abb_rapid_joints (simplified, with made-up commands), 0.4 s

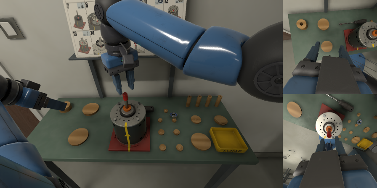R joints -46 38 67 0 -105 16, 472 195 1052, 0 -1 -100, 50 -87 1, 34. L joints 47 5 102 33 -93 -64, 459 449 1010, 53 -22 -82, -39 -92 0, 66. Torso joints 832. Base. Camera 111 144 1314, 77 -1 -64, -5 -100 -5
T_ROB_R: MoveAbsJ [-46.4,37.6,67.1,-0.2,-104.8,16.3], v10, fine, tool0;
T_ROB_R: g_MoveTo 34.4;
T_ROB_L: MoveAbsJ [47.2,5.0,101.7,32.5,-92.7,-64.3], v10, fine, tool0;
T_ROB_L: g_MoveTo 66.0;
Set_torso [832.0];
Set_base [0.0,0.0,0.0];

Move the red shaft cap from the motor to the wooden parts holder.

T_ROB_R: MoveAbsJ [-46.4,37.5,67.4,-0.2,-105.0,16.3], v20, fine, tool0;
T_ROB_L: MoveAbsJ [47.6,4.0,103.0,32.7,-93.2,-64.5], v20, fine, tool0;
Set_base [5.4,3.3,0.0];
